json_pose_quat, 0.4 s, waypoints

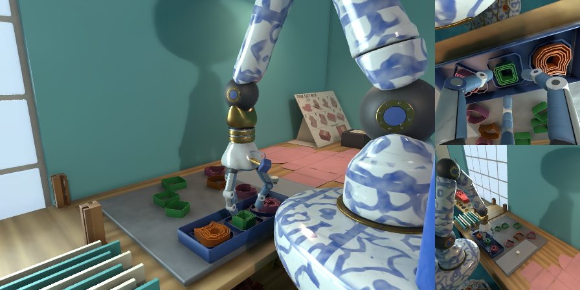R 332 90 71, 0 0 -100, 66 75 0, 58, tips 0 -37 147, 32 18 146, -33 19 146. Base. Camera -122 499 354, 78 -59 -23, -61 -79 -3
{"arm": {"position": [0.332, 0.090, 0.071], "rotation": [0.001, 0.351, 0.936, 0.000], "gripper": 0.058, "thumb": [0.000, -0.037, 0.147], "index": [0.032, 0.018, 0.146], "middle": [-0.033, 0.019, 0.146]}, "base": [0.000, 0.000, 0.000]}

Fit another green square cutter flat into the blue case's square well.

{"arm": {"position": [0.463, 0.163, 0.077], "rotation": [0.000, 0.540, 0.842, 0.001], "thumb": [0.000, -0.038, 0.147], "index": [0.032, 0.017, 0.147]}}
